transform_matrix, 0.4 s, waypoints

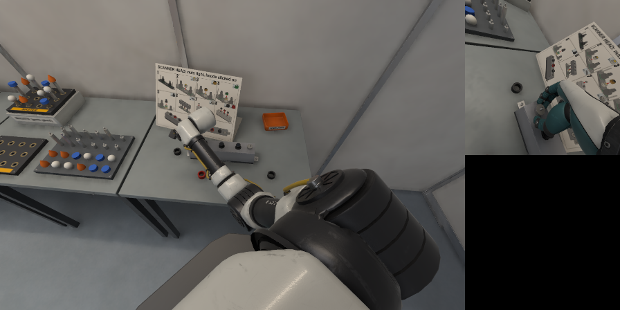R 568 -287 913, -1 1 -100, 99 -14 -1, 25, tips 15 26 123, 24 67 125, 6 65 125, -11 43 56, -22 42 51. Base. Head -41 53. Camera 48 -53 1539, 45 -40 -80, -66 -75 0
matrix: 0.141 0.990 -0.006 0.568 0.990 -0.141 0.006 -0.287 0.005 -0.007 -1.000 0.913; gripper: 0.025; thumb: 0.015 0.026 0.123; index: 0.024 0.067 0.125; middle: 0.006 0.065 0.125; ring: -0.011 0.043 0.056; little: -0.022 0.042 0.051
base: 0.000 0.000 0.000
head: -0.719 0.921

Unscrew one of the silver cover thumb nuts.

matrix: 0.861 0.509 -0.002 0.569 0.509 -0.861 0.000 -0.286 -0.002 0.000 -1.000 0.912; gripper: 0.026; thumb: 0.015 0.027 0.123; index: 0.024 0.068 0.125; middle: 0.006 0.068 0.125; ring: -0.010 0.041 0.058; little: -0.022 0.040 0.053
